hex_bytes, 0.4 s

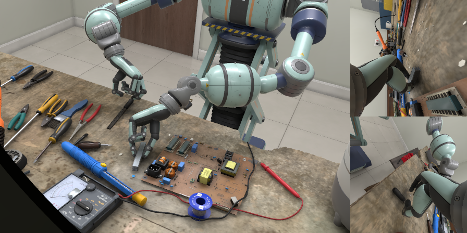R -113 611 989, -14 91 -39, 94 0 -33, 15, tips 17 26 106, 17 68 108, 6 43 74, -10 40 66. L -52 624 749, -10 71 -70, 99 -1 -15, 3, tips 15 -34 124, 16 -58 125, 7 -45 63, -10 -42 56. Camera 1403, 4 56 83, 100 -7 0

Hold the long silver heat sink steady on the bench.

800800800800800800D808008008008008008008008008008008008008097F8803800800800F547F489682D7EA76F82E80080080080080B800
